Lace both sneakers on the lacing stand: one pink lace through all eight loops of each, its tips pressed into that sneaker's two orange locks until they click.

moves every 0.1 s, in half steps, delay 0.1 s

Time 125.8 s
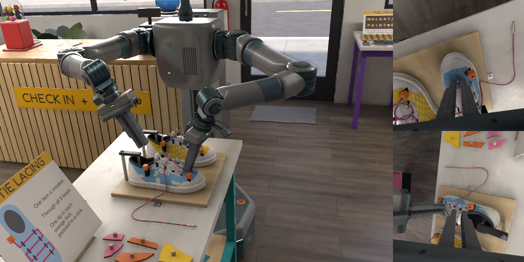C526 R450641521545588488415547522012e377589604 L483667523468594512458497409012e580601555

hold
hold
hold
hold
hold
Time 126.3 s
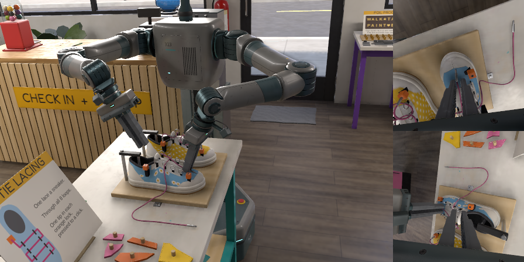C526 R450641521545588488415547522012e377589604 L482667523468594512458497409012e580601554

R501500502 L502498506
R502502499502502499500 L505498507500500500488
R502504499
R503506497 L501496504
R501506497500502500500 L503486503
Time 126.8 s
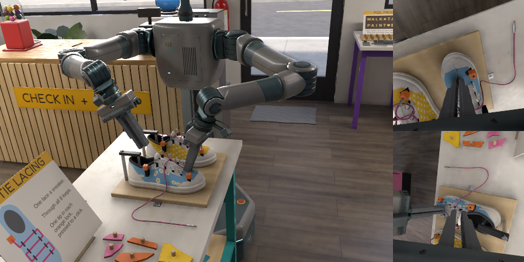C526 R450641521546588488415547523012e378589603 L483667523468594512458497409005e581601555

R501506497500502500500 L503476501498502501500
R503508497502504499500 L495472504495514509500
R506508498 L486474508492532518500
R507512495502504499500 L475474512489552530500
R507512495 L465472516486570540500
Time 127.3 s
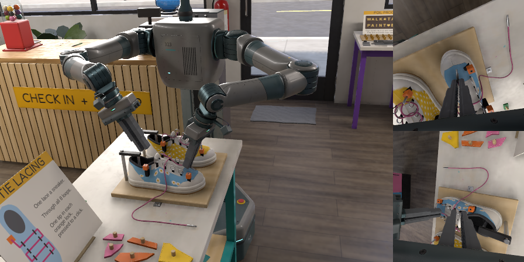C526 R451643519546588489415547525012e379590602 L482663524464592513450492414005e582601555

R507514495502504499500 L460470518483582548500e499532503
R507512497 L456468520480590553500e486534497
R506512500 L454466521479592556500e468540489
R507512501500502500500 L454464519479594556500
R507512501 L454466519479592556500
